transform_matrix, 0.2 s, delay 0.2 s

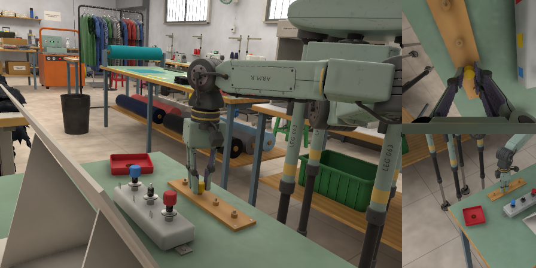R 576 -173 838, 0 0 -100, 84 -55 0, 21. Camera 1133 233 1143, -77 -58 -27, -61 79 7
matrix: 0.549 0.836 0.001 0.576 0.836 -0.549 -0.001 -0.173 0.000 0.002 -1.000 0.838; gripper: 0.021

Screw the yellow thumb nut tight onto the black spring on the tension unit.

matrix: 0.549 0.836 0.002 0.575 0.836 -0.549 0.000 -0.173 0.001 0.002 -1.000 0.843; gripper: 0.012
